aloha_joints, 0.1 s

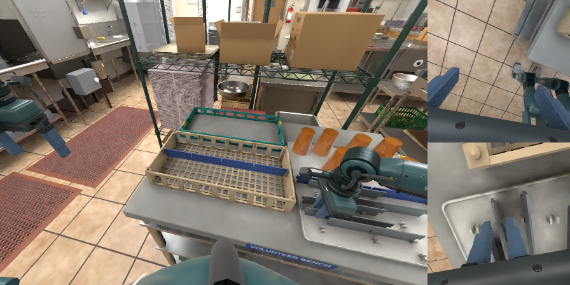R joints 80 69 -100 118 -103 75 -31, 376 -302 45, 1 0 -100, 99 -16 1, 20. L joints 111 83 -93 106 -82 106 -155, 374 433 257, 0 0 -100, 0 -100 0, 110. Torso joints 434. Base. Head 3 40. Camera 114 5 521, 76 4 -65, 5 -100 0
[1.929, 1.447, -1.616, 1.857, -1.437, 1.854, -2.713, 1.00, 1.401, 1.212, -1.738, 2.058, -1.791, 1.306, -0.533, 0.18, 0.434, 0.000, 0.000, 0.000, 0.054, 0.702]

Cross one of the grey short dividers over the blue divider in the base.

[1.929, 1.448, -1.616, 1.857, -1.437, 1.854, -2.713, 1.00, 1.382, 1.204, -1.746, 2.048, -1.809, 1.286, -0.530, 0.18, 0.434, 0.000, 0.000, 0.000, 0.054, 0.702]
